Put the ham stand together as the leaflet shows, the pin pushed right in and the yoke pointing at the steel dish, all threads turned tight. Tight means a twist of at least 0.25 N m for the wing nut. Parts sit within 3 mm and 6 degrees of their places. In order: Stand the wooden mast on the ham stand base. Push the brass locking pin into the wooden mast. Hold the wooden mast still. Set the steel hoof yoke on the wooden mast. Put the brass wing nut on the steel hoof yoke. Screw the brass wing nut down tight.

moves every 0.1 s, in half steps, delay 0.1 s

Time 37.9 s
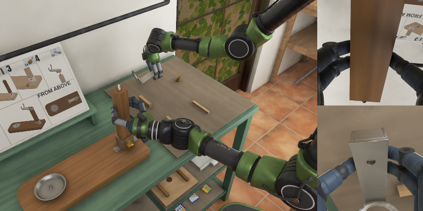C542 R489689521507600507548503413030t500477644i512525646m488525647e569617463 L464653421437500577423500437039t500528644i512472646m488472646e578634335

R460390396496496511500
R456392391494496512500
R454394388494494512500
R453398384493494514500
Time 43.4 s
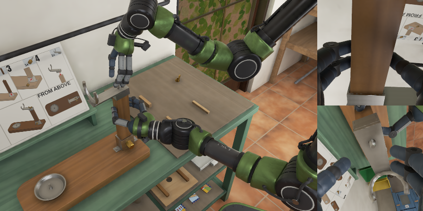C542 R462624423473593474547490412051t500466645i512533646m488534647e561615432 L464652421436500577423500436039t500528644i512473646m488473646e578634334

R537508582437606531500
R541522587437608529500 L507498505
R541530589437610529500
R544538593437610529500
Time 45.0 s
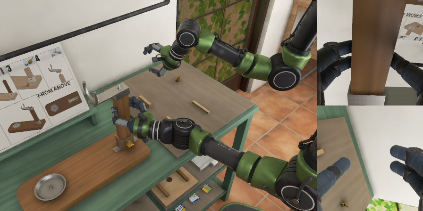C542 R488648484438548562488416553051t500465645i512534646m488534647e601633441 L464652421436500577423500436039t500529644i512474646m488473646e578634335

R552556591442610532500
R552558591442612532500
R553558588442612532500
R553558588442612532500
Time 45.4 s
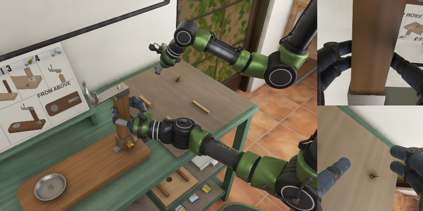C542 R495656497467561572533436569051t500465645i512534646m488534647e599633444 L464652421436500577423500436039t500529644i512474646m488473646e578634335

R551558587442612534500
R551560587444612533500
R550562585445612535500
R550564583445612535500
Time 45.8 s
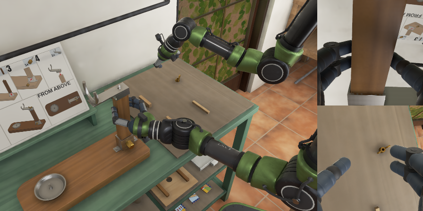C542 R505668513500582557585470543051t500465645i512534646m488534647e595631449 L464652421436500577423500436039t500529644i512474646m488473646e578634335

R549566579446610535500
R545564572450602534500
R539560563456594531500
R534554552463580527500
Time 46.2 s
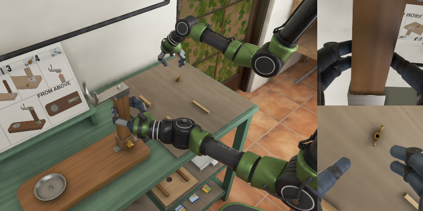C542 R512679525509596526599493490051t500465645i512534646m488534647e593630456 L464652421436500577423500436039t500529644i512474646m488473646e578634335

R528544541470566521500
R521534528479548515500
R514524517484532510500
R509514510491518506500
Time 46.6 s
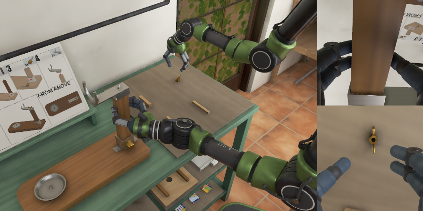C542 R517687532503600504588500453051t500465645i512534646m488534647e593628461 L464652421436500577423500436039t500529644i512474646m488473646e578634335

hold
hold
hold
hold
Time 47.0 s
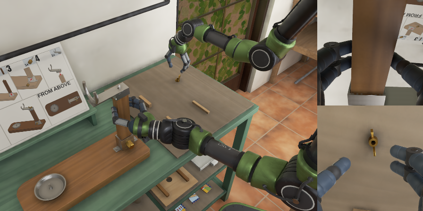C542 R517689533500600500584500446051t500465645i512534646m488534647e593628462 L464652421436500577423500436039t500529644i512474646m488473646e578634335

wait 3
R504500501
hold
hold
R502498500
hold
hold
R504512499500498500500t500505500i500495500m500495500
R506528499500496500500
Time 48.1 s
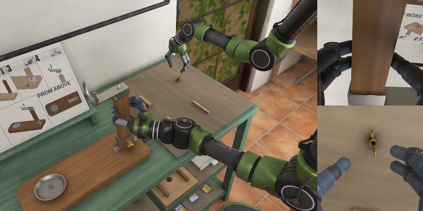C542 R517689533500600500584500446051t500465645i512534646m488534647e593628462 L464652421436500577423500436039t500529644i512474646m488473646e578634335

R508552498500494500500
R508568498500494502500t500507499i500495500m500494499
R506574499t500501500i500500501m500499500
R504568499i500500501
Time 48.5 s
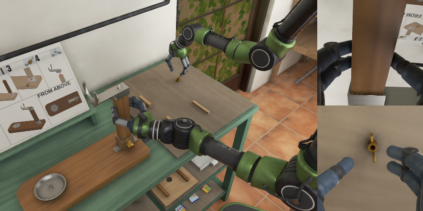C542 R518696533500600500586500448040t500471645i512529646m488529647e593628462 L464652421436500577423500436039t500529644i512474646m488473646e578634335

R504552499i500501500m500501500
R504536499
Rt500499500
hold
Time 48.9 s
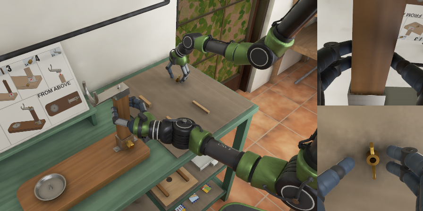C542 R518705533500600500586500449040t500471645i512529647m488528647e592627464 L464652421436500577423500436039t500529644i512474646m488473646e578634335

hold
hold
Rt500505500i500495500m500495500
hold
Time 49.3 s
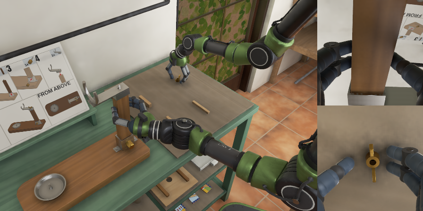C542 R518706533500600500586500449041t500470645i512529646m488528646e592627464 L464652421436500577423500436039t500529644i512474646m488473646e578634335

R502502500t500505500
Rt500505500i500495500m500496500
Rt500505500m500496500
Rt500505500i500495500m500496500
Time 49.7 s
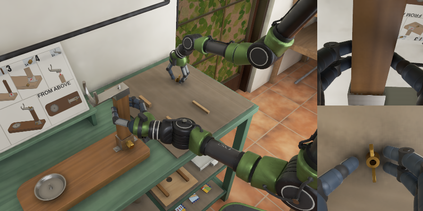C542 R518706533500600501586500449031t500476645i512525646m488524646e592627464 L464652421436500577423500436039t500529644i512474646m488473646e578634335

Rt500505500i500495500m500496500
Rt500505500m500496500
Rt500505500i500496500m500496500
Rt500505500i500496500m500496500
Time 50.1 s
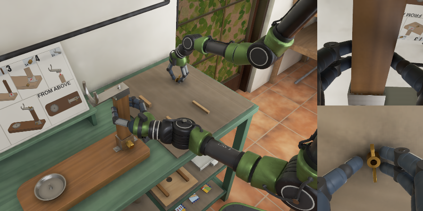C542 R518706533499600501586501449019t500482645i512519646m488519646e592627464 L464652421436500577423500436039t500529644i512474646m488473646e578634335

Rt500505500i500496500m500496500
Rt500505500i500496500m500496500
Ri500495500m500496500
Rt500501500i500499500m500501500
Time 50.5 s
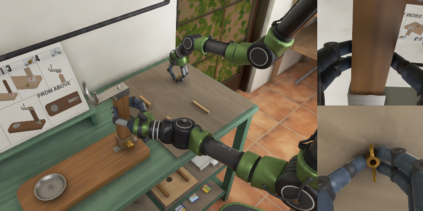C542 R518706533499600501586501449011t500487646i512515647m488515647e592627464 L464652421436500577423500436039t500529644i512474646m488473646e578634335

Rt500505498i500497499m500497499
Rt500510495i500494497m500493497
Rt500513494i500491496m500490496
hold
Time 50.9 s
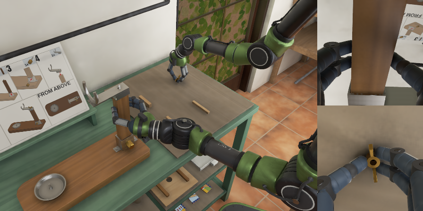C542 R518706533499600501586501449009t500488645i512514646m488514646e592627464 L464652421436500577423500436039t500529644i512474646m488473646e578634335

Ri500491497
Rm500492497
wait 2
R503488497
R503474497
R499452496500498500500
